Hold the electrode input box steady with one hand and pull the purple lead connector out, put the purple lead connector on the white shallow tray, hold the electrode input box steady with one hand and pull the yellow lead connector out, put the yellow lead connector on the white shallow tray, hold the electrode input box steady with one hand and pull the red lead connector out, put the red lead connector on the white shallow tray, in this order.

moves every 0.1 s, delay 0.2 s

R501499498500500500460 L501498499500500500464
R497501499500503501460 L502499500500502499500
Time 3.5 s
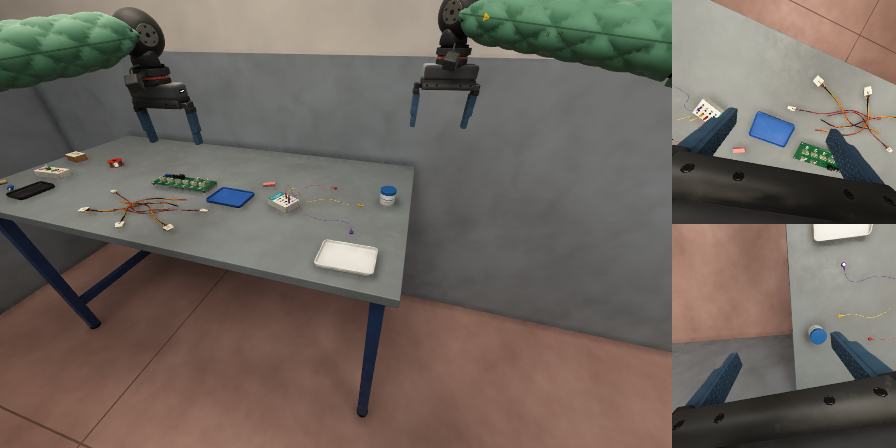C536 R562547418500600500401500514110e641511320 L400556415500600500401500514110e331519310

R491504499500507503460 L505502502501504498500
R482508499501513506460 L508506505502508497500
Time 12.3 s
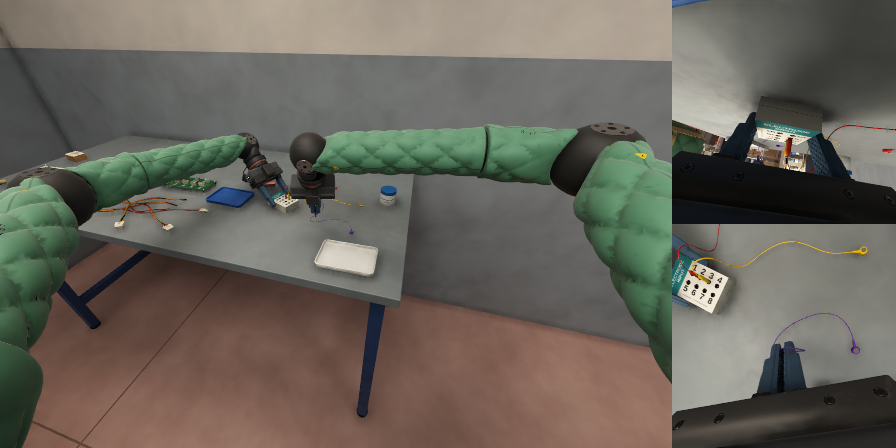C536 R489605406500595530600500500004e608542347 L454616444555571455564500577059e369562354

R545504449473499499500
R544505449474500499500
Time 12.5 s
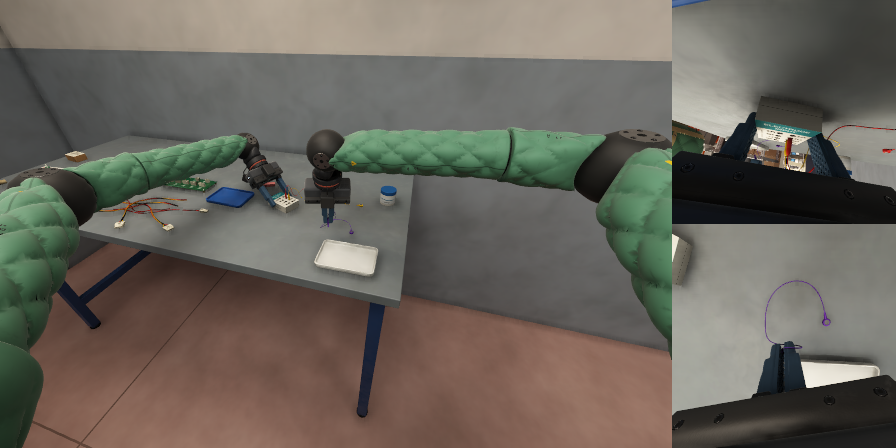C536 R496606398500599516600500501004e613543346 L454616444555571455564499577059e369562354

R536512458478500500500
R527519468483500500500
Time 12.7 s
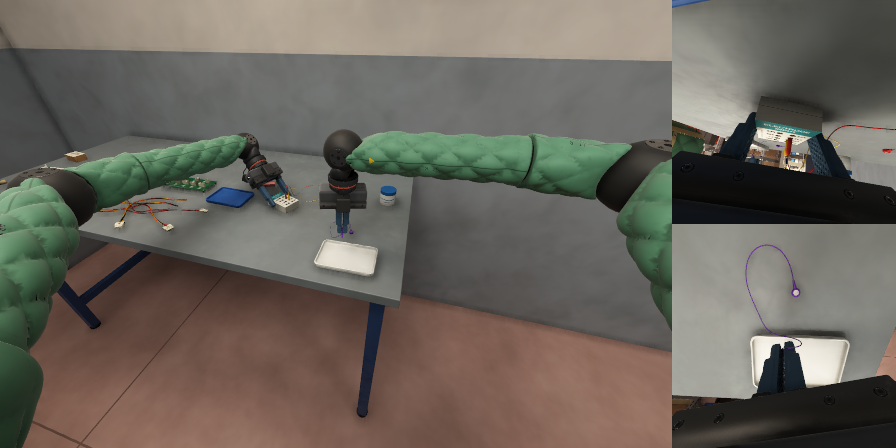C536 R506607388500600497600500501004e621545342 L454616444555571455564499577059e369562354

R515521482490500499500
R507517492
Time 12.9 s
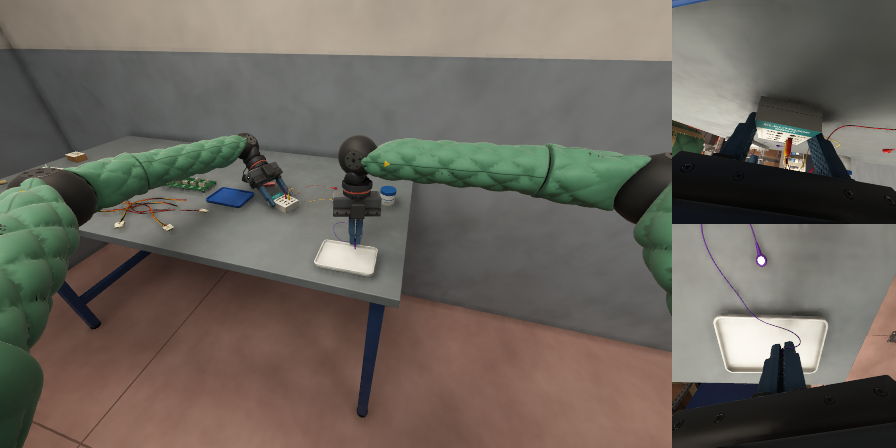C536 R514612378500598480600500501004e629551338 L454616444555571455564499577059e369562354

R502509497
R501503498499500500500
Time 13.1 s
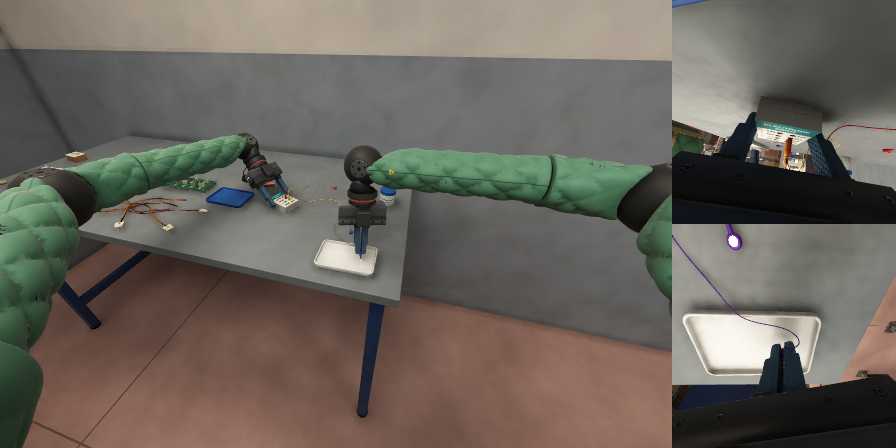C536 R515615377500597477600500501004e629553337 L454616444555571455564499577059e369562354

hold
R501499499
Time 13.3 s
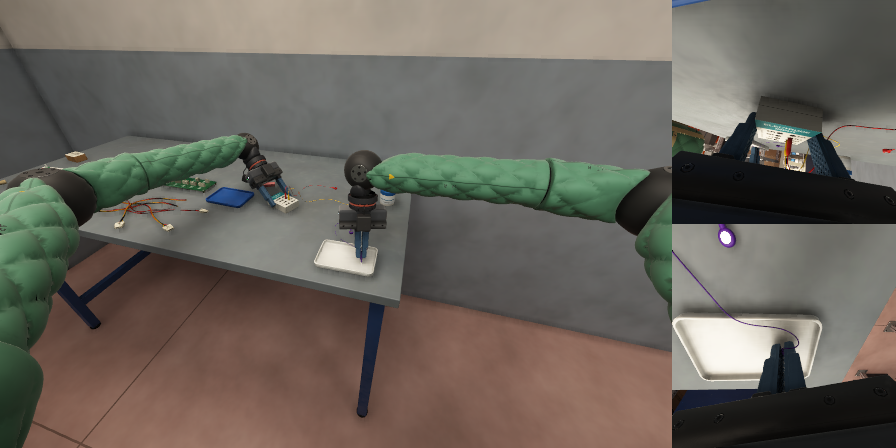C536 R515617376501597476600500501004e630554337 L454616444555571455564499577059e369562354

hold
hold
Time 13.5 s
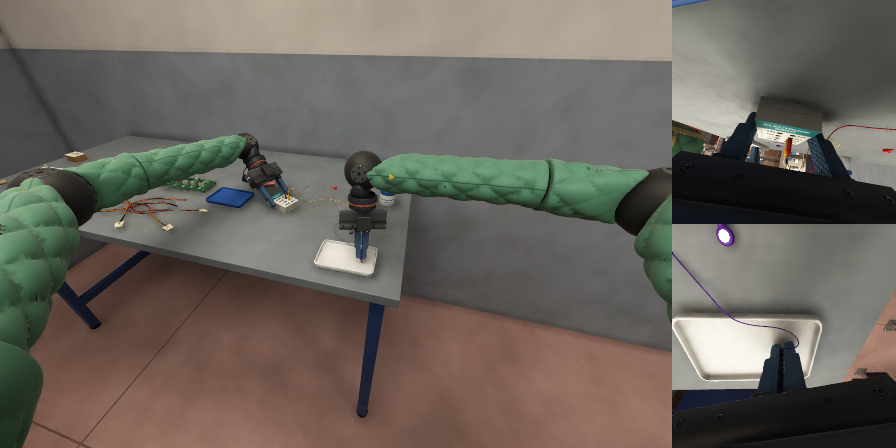C536 R515617376501597476600500501004e630555338 L454616444555571455564499577059e369562354

hold
R501499500
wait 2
R500499499
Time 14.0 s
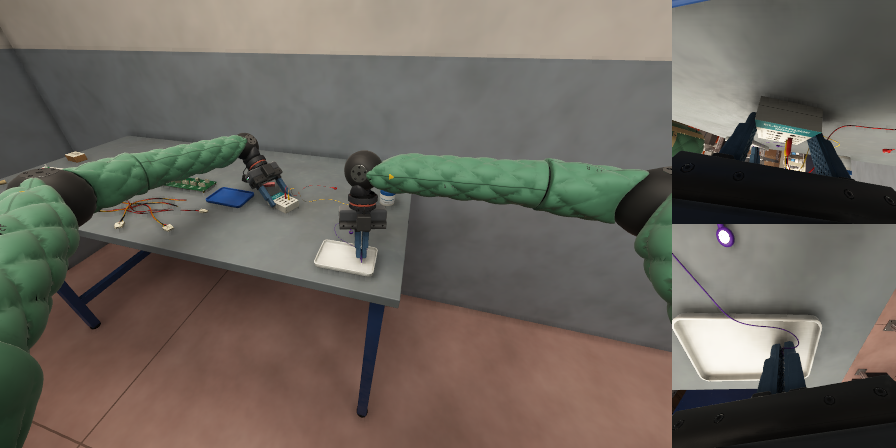C536 R515617376501597476600500501004e630554338 L454616444555571455564499577059e369562354

hold
R501499499501500500514
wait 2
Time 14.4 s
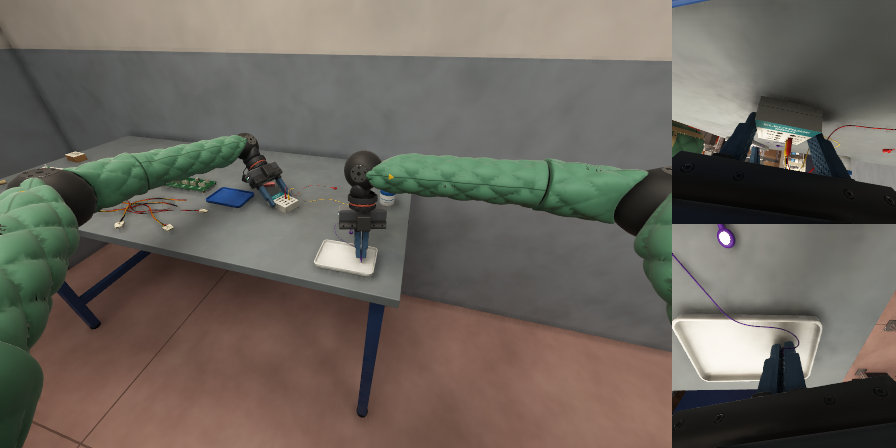C536 R515617376501597476600500501004e630555338 L454616444555571455564499577059e369562354

hold
R500494500
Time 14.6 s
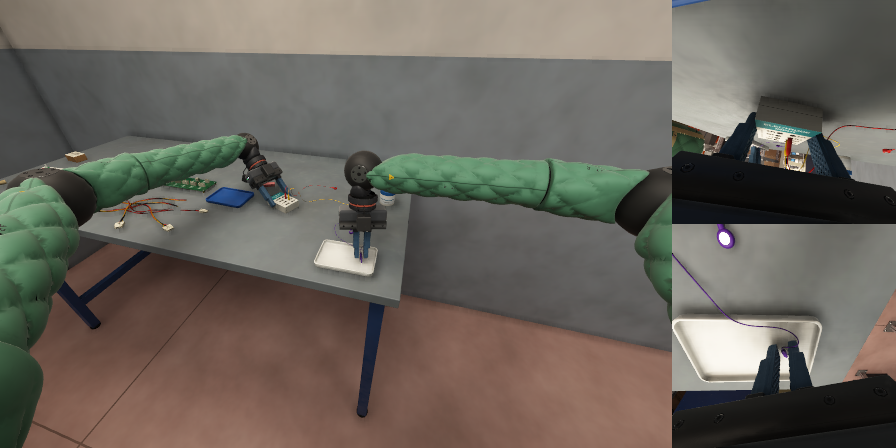C536 R515617376501597476600499501018e630554337 L454616444555571455564499577059e369562354

R499485501501499501500
R494476507505496503500
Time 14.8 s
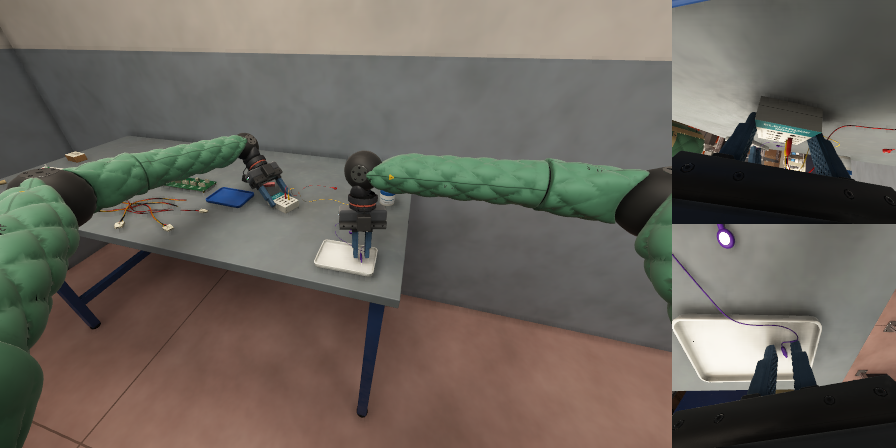C536 R515617376501597476600499501018e630554337 L454616444555571455564499577059e369562354

R486472516511493504500
R478478526516491506500e487488507
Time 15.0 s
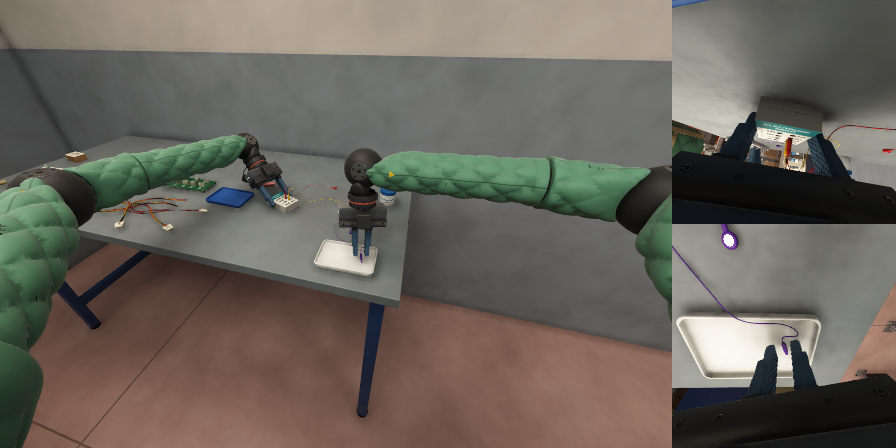C536 R515615377500597477600500502018e630553337 L454616444555571455564499577059e369562354

R471489535520489507500e484497509
R468498540521488508500e483507510
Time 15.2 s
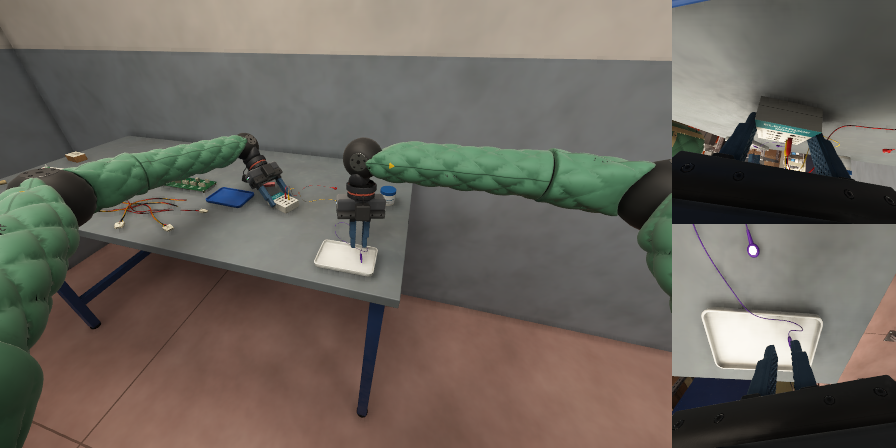C536 R512609380499599484600503507018e629550338 L454616444555571455564499577059e369562354

R467501541521488508500e482509510
R466500541522488508500 Le510502506
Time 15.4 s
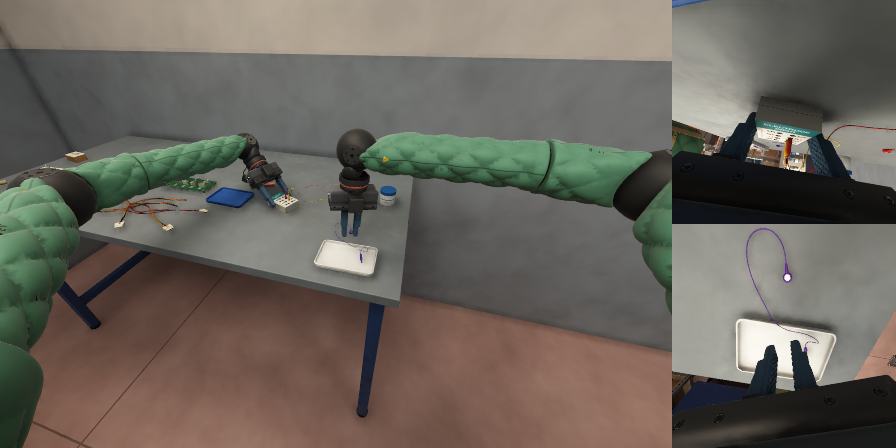C536 R506606388494600498599506515018e626548340 L454616444555571455564499577059e369562354

R465500540523488509500
R465498541523488509500
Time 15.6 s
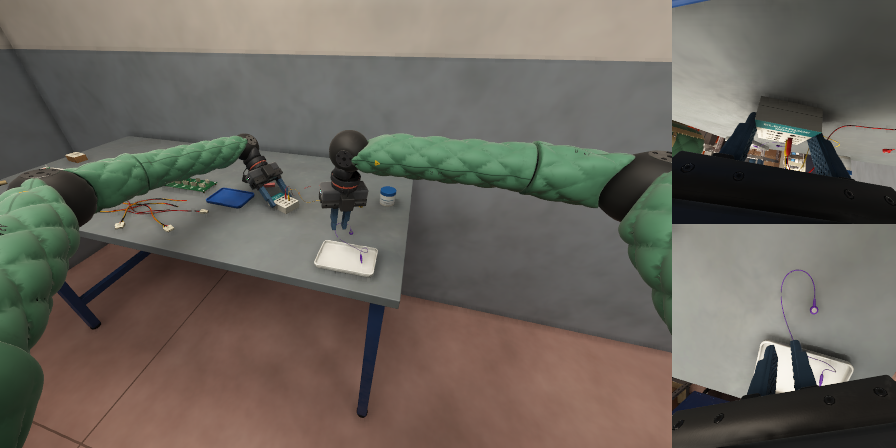C536 R499607396489599511596508525018e622549342 L454616444555571455564499577059e369562354

R466499540522487508500
R465498539522487508500
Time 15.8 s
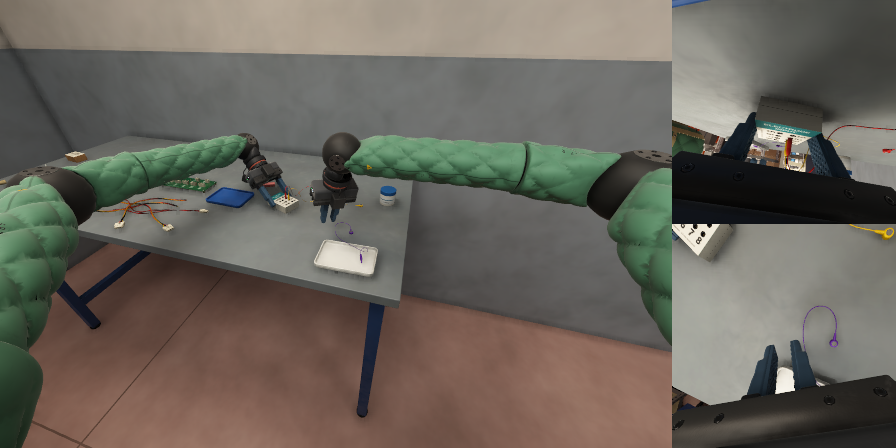C536 R492607405481595526593509535018e619551343 L454617444555571455564499577059e369561354

R466498539522488509500
R466499539521489509500
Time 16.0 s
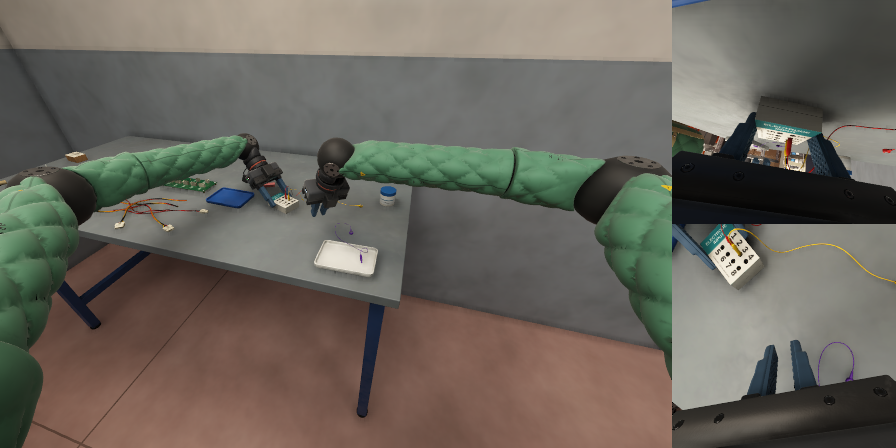C536 R484607414473589538589508545018e616554345 L454617444555571455564499577059e369561354

R466502539519490508500
R469506536514493505500e471521510
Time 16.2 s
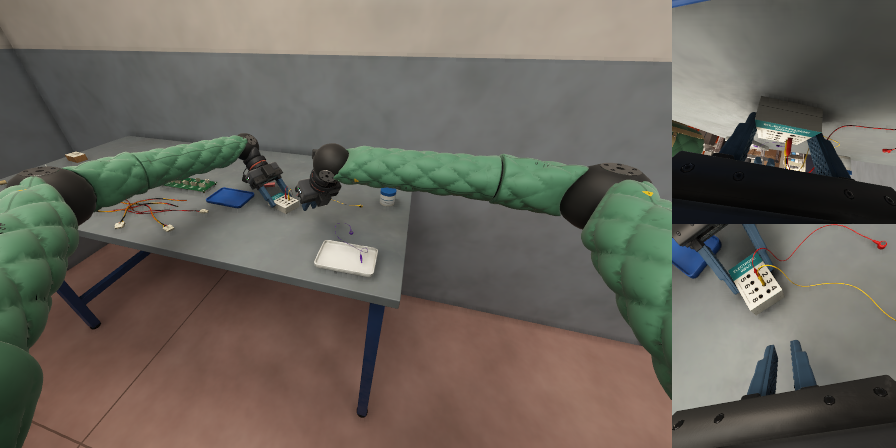C536 R477607422464580548584505554018e613558346 L454617444555571455564499577059e369561354

R474510530507496503500
R481508522
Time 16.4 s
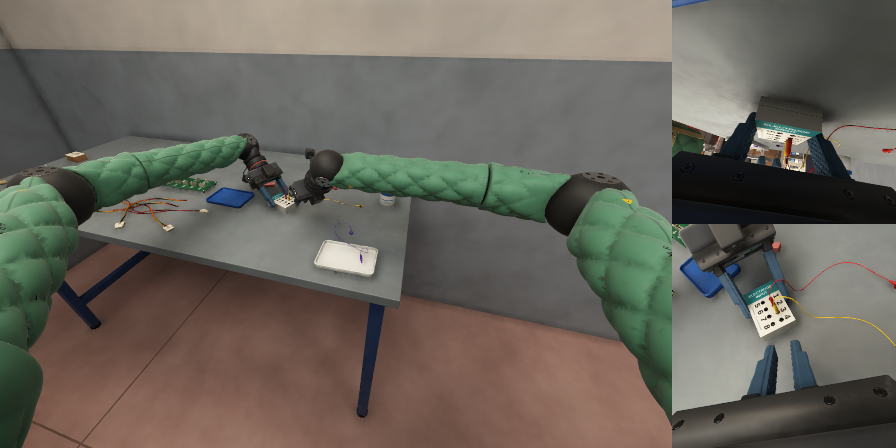C536 R470607431457571555580502560018e609562348 L454617444555571455564499577059e369561354

R488505516
R494501509
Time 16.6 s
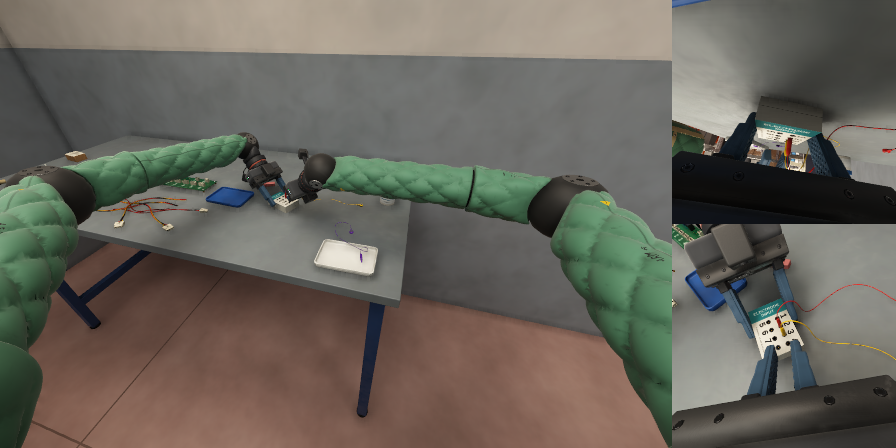C536 R463609439453567557577500563018e601565350 L454616443555571455564499577059e369561354

R498499503
hold
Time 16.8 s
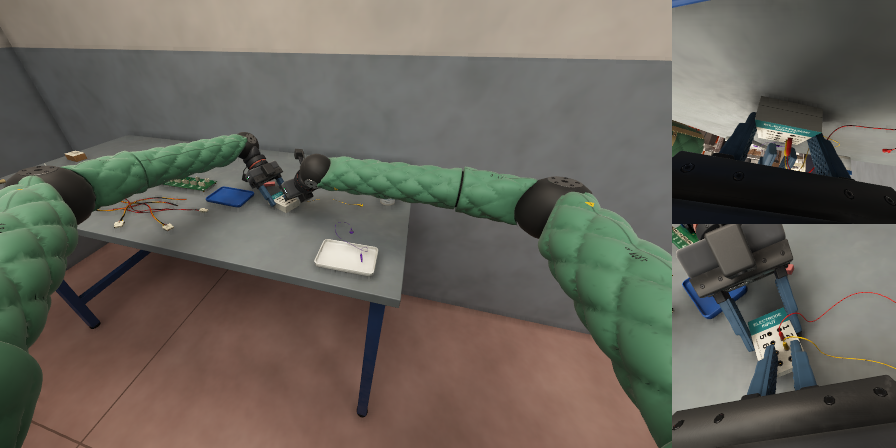C536 R461610441453567557577500563018e599565351 L454616443555571455564499577059e370561354

hold
hold
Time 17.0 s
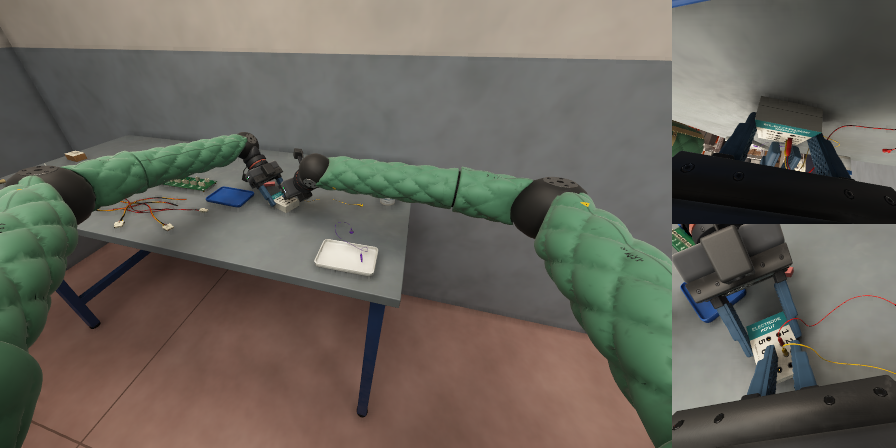C536 R460610442453567557577500563018e598565351 L454616443555571455564499577059e369561354

R501499499500500500482
hold
hold
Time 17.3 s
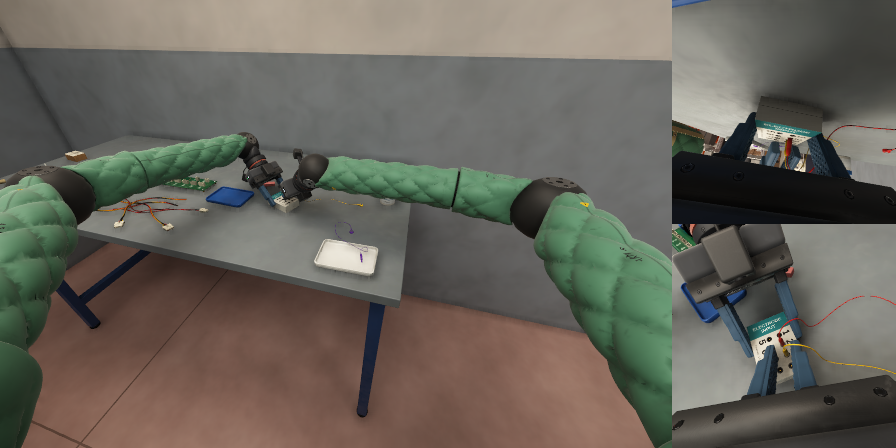C536 R460610442453567558577500563018e598565351 L454616443555571455564499577059e369561354

hold
hold
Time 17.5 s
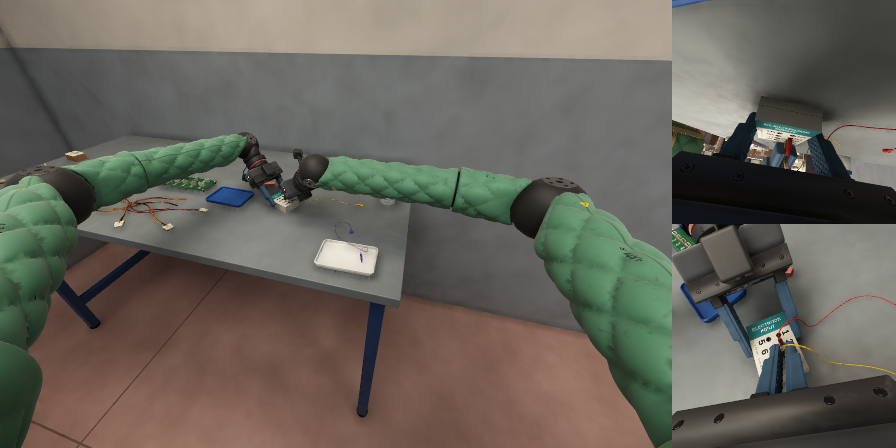C536 R460610442453567558577500563005e598565351 L454616443555571455564499577059e369561354

hold
R500497498
R501495498
R501491498
R501487498
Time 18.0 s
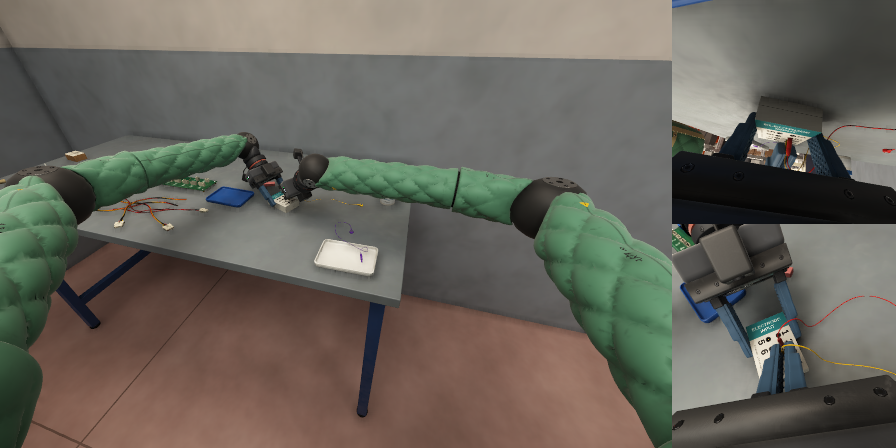C536 R460610442453567558578500563004e598565351 L454616443555571455564499577059e369561354

R501484498
R501486499
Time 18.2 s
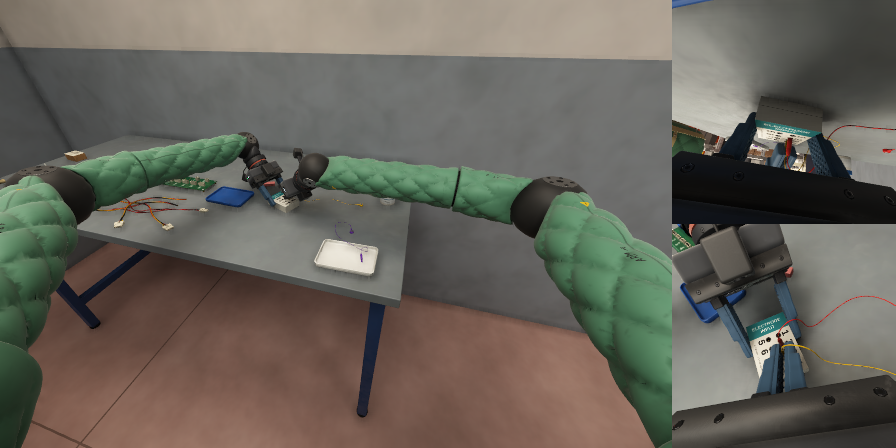C536 R460610442453567557578500563004e598565351 L454616443555571455564499577059e369561353

R501489500
hold
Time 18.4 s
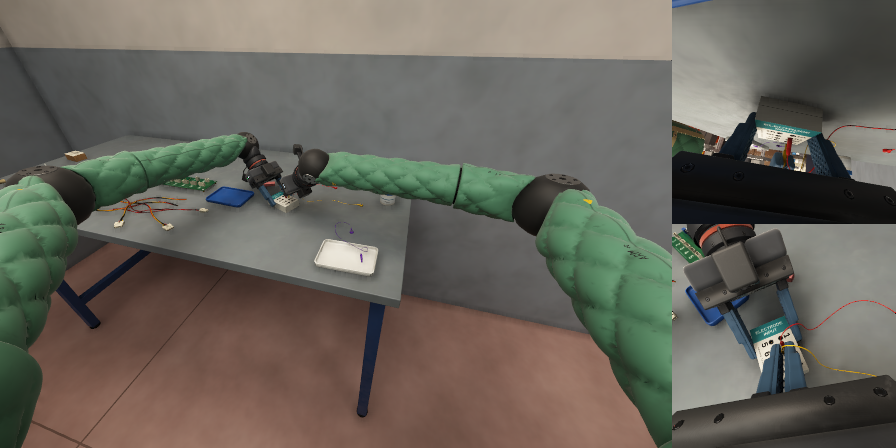C536 R460607442453567557577500563004e598563351 L454616443555571455564499577059e369561354

hold
hold
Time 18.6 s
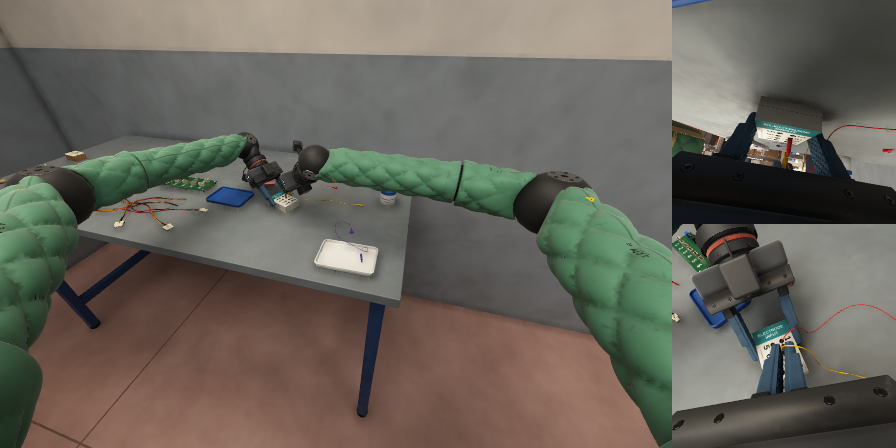C536 R460604442453567557577500563004e598562351 L454616443555571455564499577059e369561354

R506497491498501498500
R513495481494501496500e504491499
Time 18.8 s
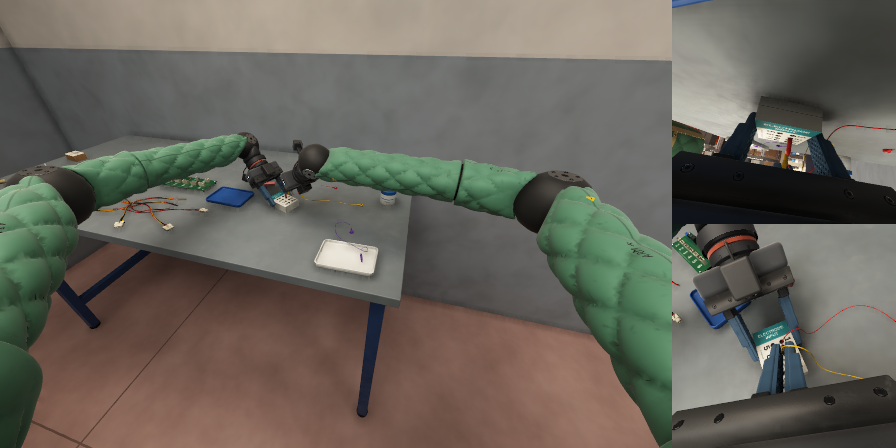C536 R460604442453567557577500563004e598562351 L454616443555571455564499577059e370561354

R522494468489502492500e509481498
R530496458484503489500
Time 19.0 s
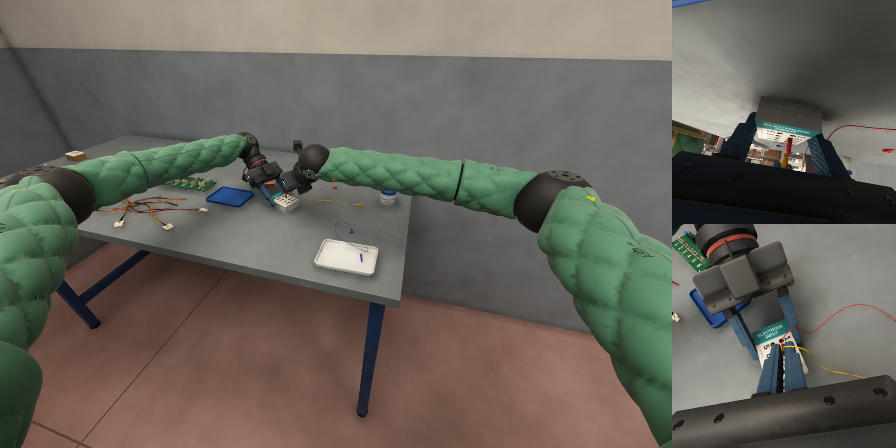C536 R461604441454568557578500563004e599562351 L454616443555571455564499577059e370561354

R534501451481504487500
R537502448479504486500
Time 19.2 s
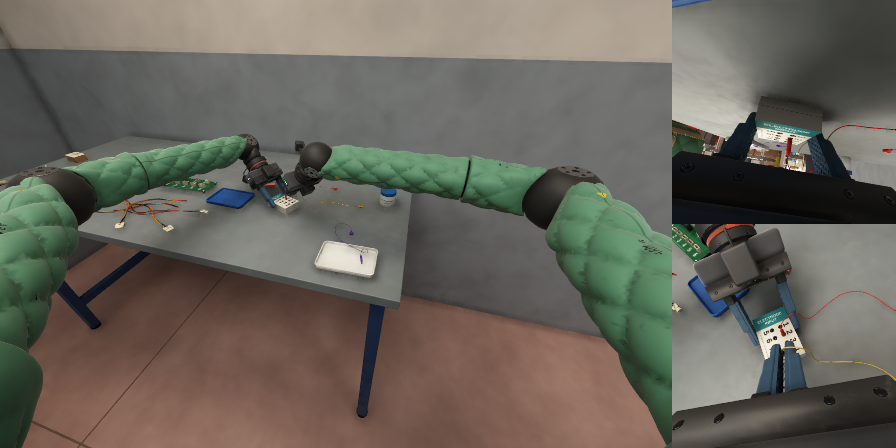C536 R465604435458574553579501562004e602558350 L454617443555571455564499577059e370561354

R537506447478504485500
R538506446477504485500
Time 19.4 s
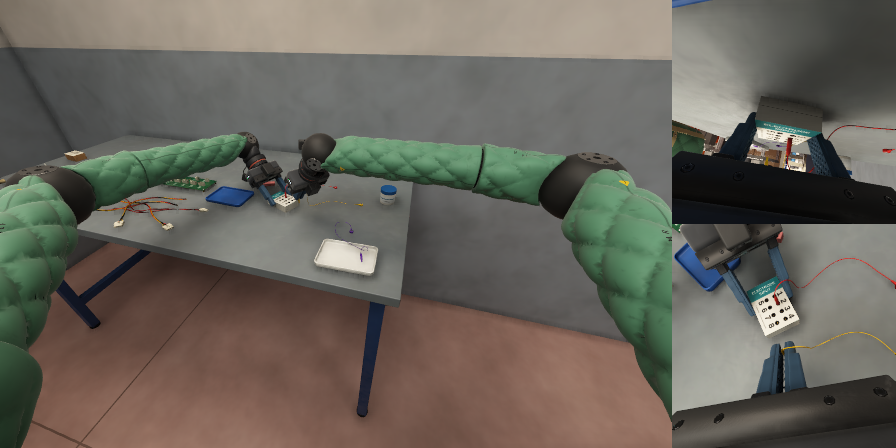C536 R472603425466583544581502559004e606552349 L454616443555571455564499577059e369561354

R538505446477504485500e506489497
R538504446478504485500e506491497
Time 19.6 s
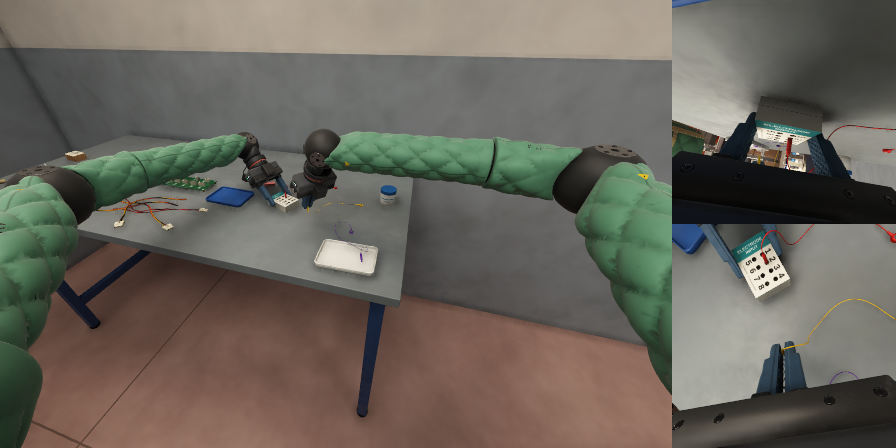C536 R480604414476592531582502557004e609549347 L454616444555571455564499577059e369561354

R537502446478504485500e506494497
R536505448478504486500e507500497
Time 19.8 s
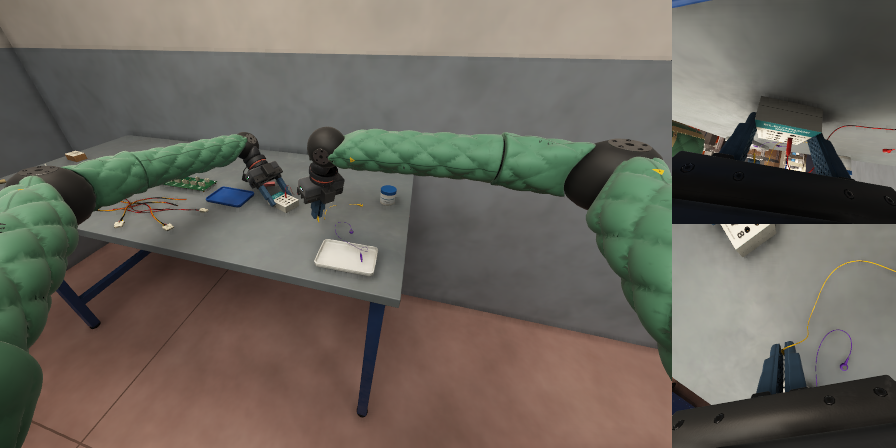C536 R488606403487598516584502554004e612546346 L454616444555571455564499577059e369561354

R530512455481503488500
R523519466486502491500
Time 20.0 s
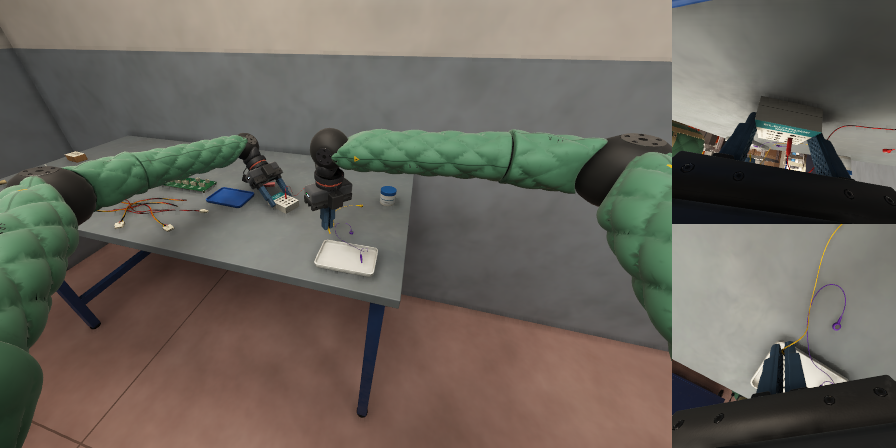C536 R495607392498600501586501551004e614544345 L454616444555571455564499577059e369561354

R514521480492501494500
R508518490496501497500
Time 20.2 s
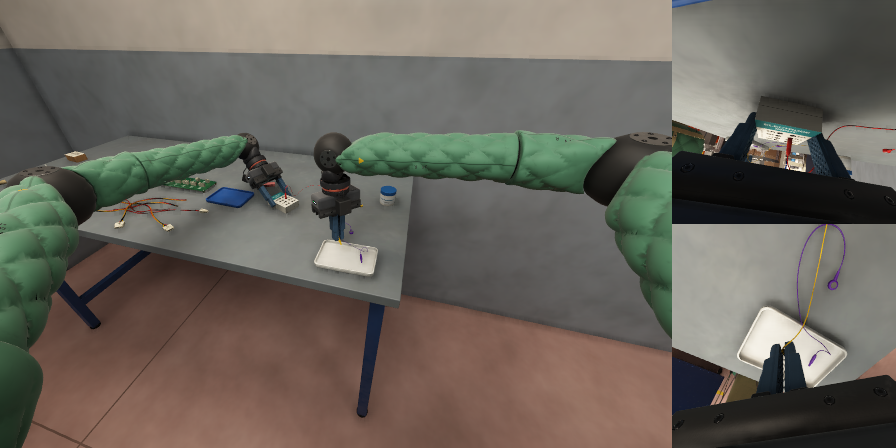C536 R503611380508599485588500548004e617545344 L454616444555571455564499577059e369561354

R502509496
hold
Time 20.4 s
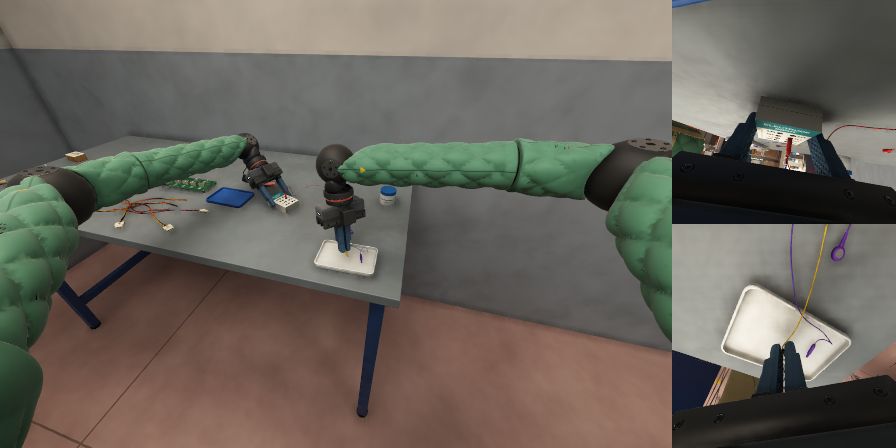C536 R505614377511597481588500548004e617546344 L454616444555571455564499577059e369561354

hold
R501499499
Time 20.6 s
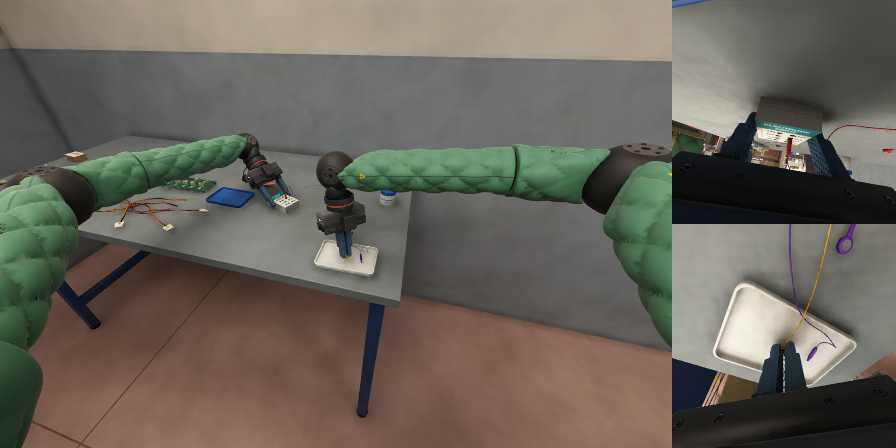C536 R506617377512597479588500547004e617548344 L454616444555571455564499577059e369561354

R501499499500500500514
hold
hold
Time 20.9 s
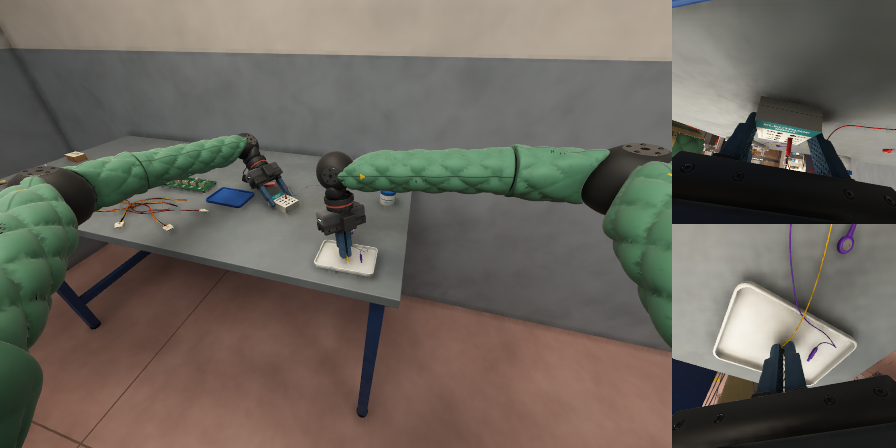C536 R506617377512597479588500547004e617548344 L454616444555571455564499577059e369561354

hold
R501497499
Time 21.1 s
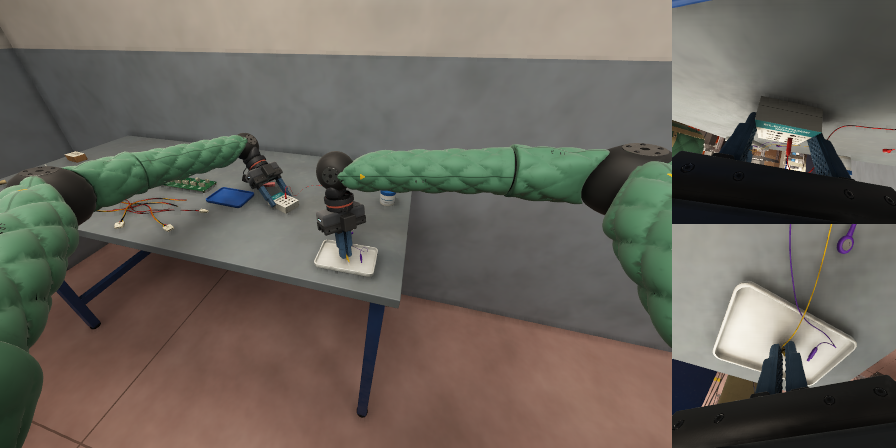C536 R506617377512597479588500547016e617548344 L454616444555571455564499577059e369561354

R500489500501500501500
R497480504503499502500
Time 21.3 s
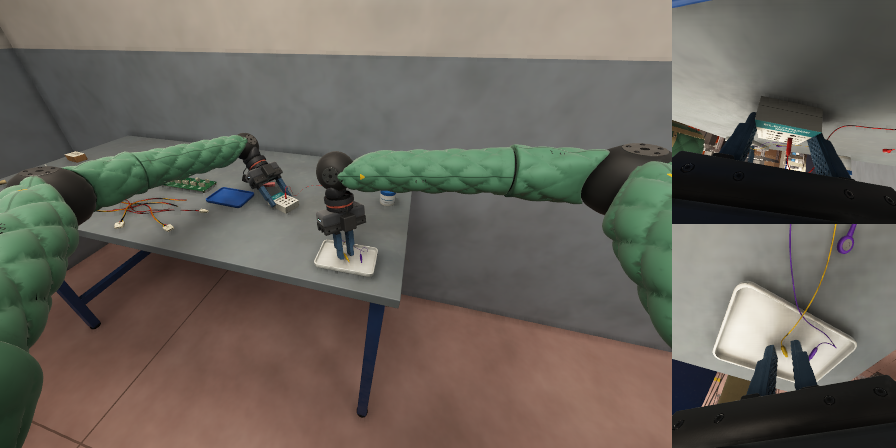C536 R506617377512597479588500547018e617548344 L454616444555571455564499577059e369561354

R490474515508498506500
R481474527514498510500
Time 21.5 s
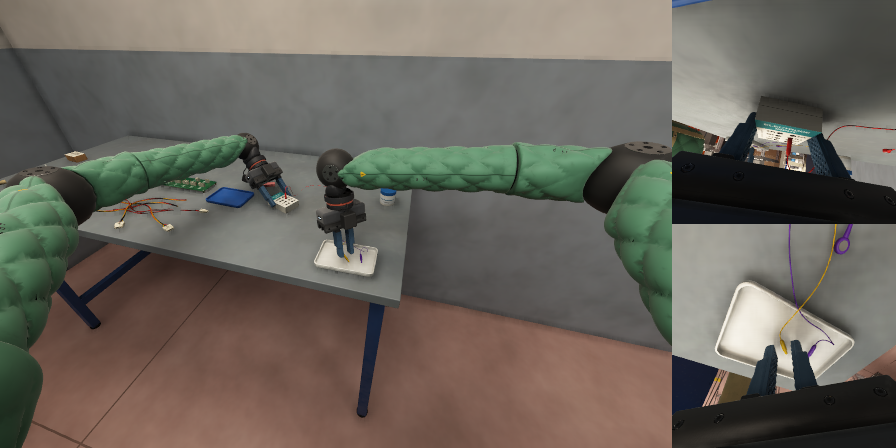C536 R505614377511597480588500548018e617547344 L454616444555571455564499577059e369561354

R473485538518497512500
R468495546520496514500
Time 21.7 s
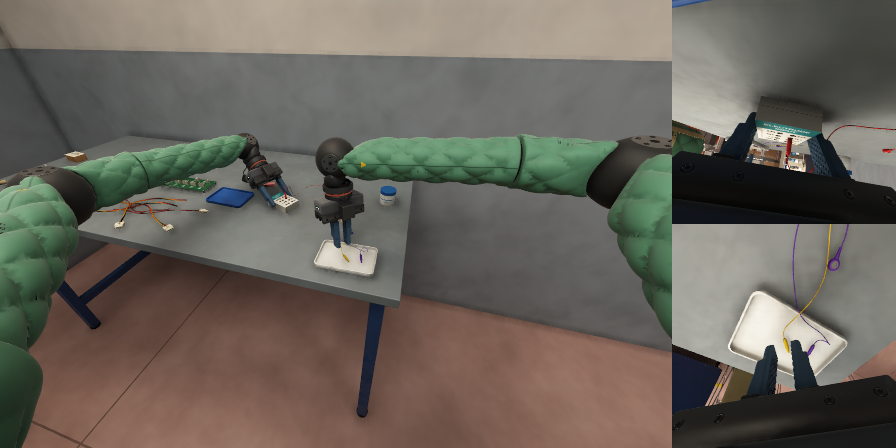C536 R502609381506599488587501549018e617545344 L454616444555571455564499577059e369561354

R466501549522496515500e489514506
R466500550523496515500
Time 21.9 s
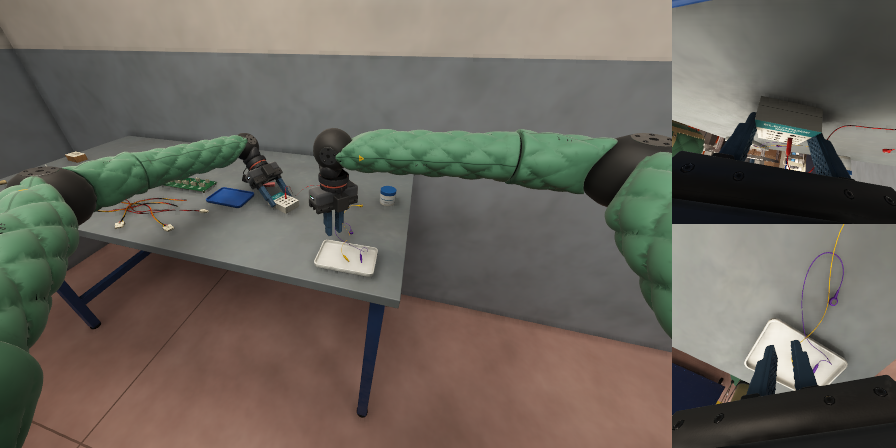C536 R496606390497600501586502551018e616544344 L454616444555571455564499577059e369561354

R465499549522496515500
R465499550523496515500
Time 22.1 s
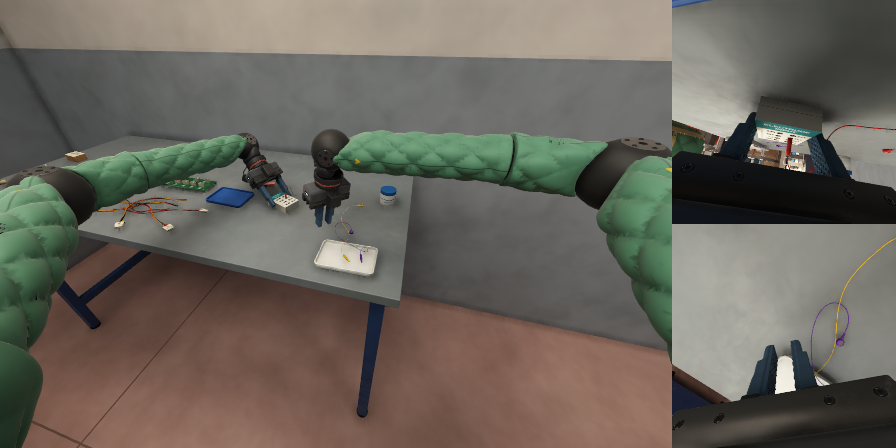C536 R489607401486598516584503554018e614546345 L454616444555571455564499577059e369561354

R465499550523496515500
R465498548522496515500
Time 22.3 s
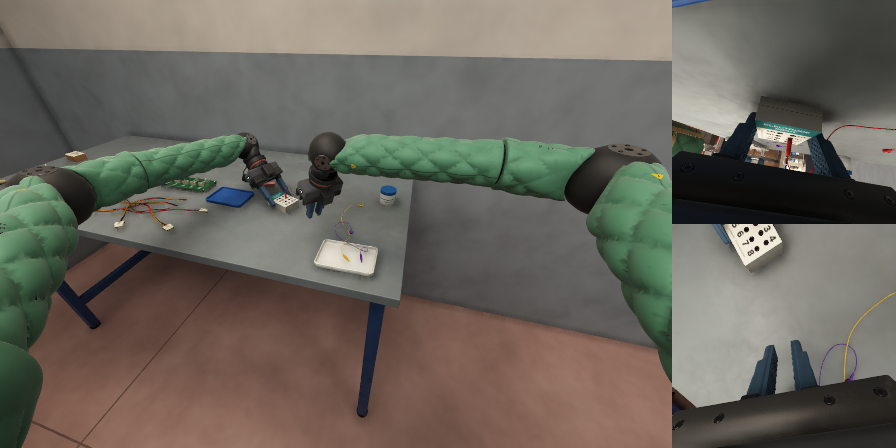C536 R481606412476592531582503557018e612549346 L454616444555571455564499577059e369561354

R465501547520496514500e480533507
R467504544518497512500e475529508
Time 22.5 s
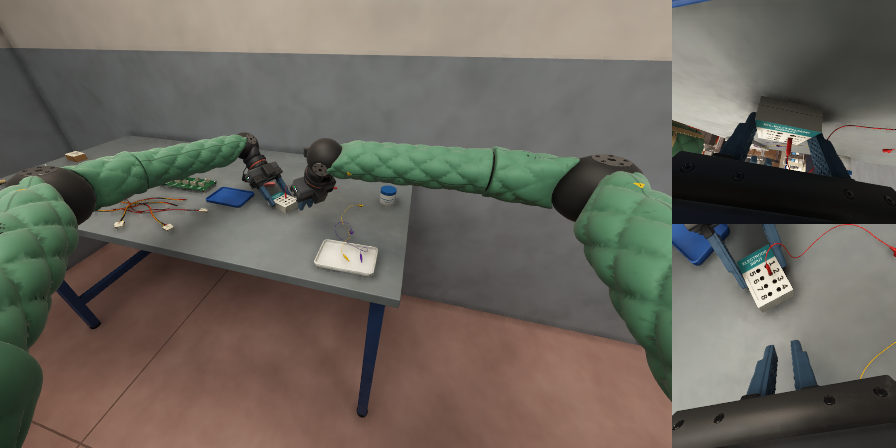C536 R474606423466583544580502560018e610553348 L454616444555571455564499577059e369561354

R472507536511498508500e472524508
R478510528
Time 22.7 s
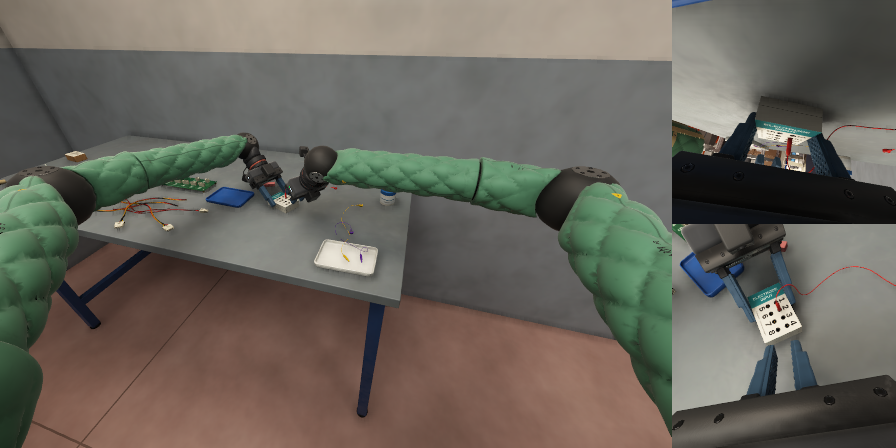C536 R467607433457573553578501562018e606559349 L454616443555571455564499577059e369561354

R484507520502500501500
R489504512
